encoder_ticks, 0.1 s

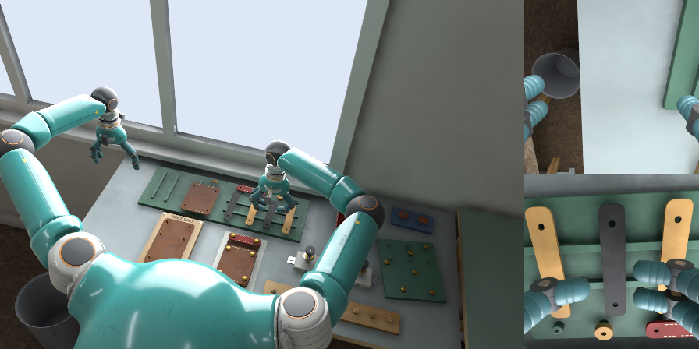R joints 110 46 -76 83 90 -86 -29, 568 -85 50, -1 0 -100, 0 100 0, 31, tips 0 -25 130, 12 23 131, -12 23 130. L joints 120 84 -97 81 -74 80 -70, 571 409 110, 0 1 -100, -1 -100 -1, 108, tips 0 64 145, 12 -62 147, -12 -62 147. Torso joints 371. Base. Camera -372 -207 1158, 69 12 -71, 23 -97 7
3295,2574,1178,2992,3077,1067,1714,31,0,-25,130,12,23,131,-12,23,130,3410,2999,939,2968,1205,2958,1249,108,0,64,145,12,-62,147,-12,-62,147,371,0,0,2048

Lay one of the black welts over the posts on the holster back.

3288,2570,1176,2986,3071,1074,1712,30,0,-24,129,12,23,131,-12,23,130,3411,3000,939,2969,1204,2958,1250,108,0,63,145,12,-62,147,-12,-62,147,371,0,0,2048
